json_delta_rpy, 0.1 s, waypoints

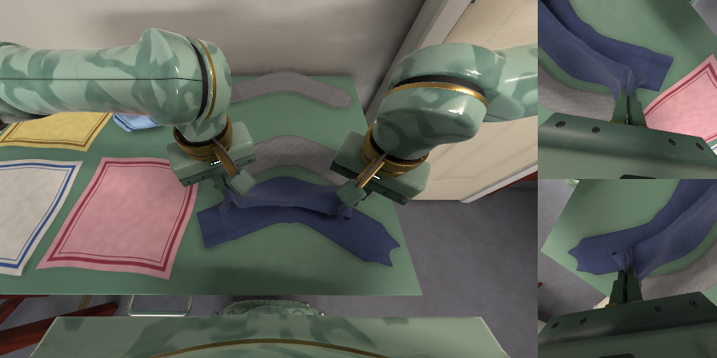R 369 -151 853, 0 -1 -100, 54 84 0, 4. L 389 78 855, 0 -2 -100, -39 92 -1, 4. Base. Head 0 60. Camera 211 0 1188, 50 0 -87, 0 -100 0

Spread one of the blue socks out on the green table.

{"right": {"position": {"x": -4.7, "y": 0.3, "z": -3.4}, "rotation": {"roll": 0.0, "pitch": 0.2, "yaw": 0.4}, "grip": 0.00}, "left": {"position": {"x": -5.2, "y": -0.3, "z": -3.6}, "rotation": {"roll": 0.3, "pitch": 0.0, "yaw": -0.2}, "grip": 0.05}, "base": {"forward": 0.3, "left": 0.4, "turn_left": 0.0}, "head": {"pan": 0.0, "tilt": -0.6}}
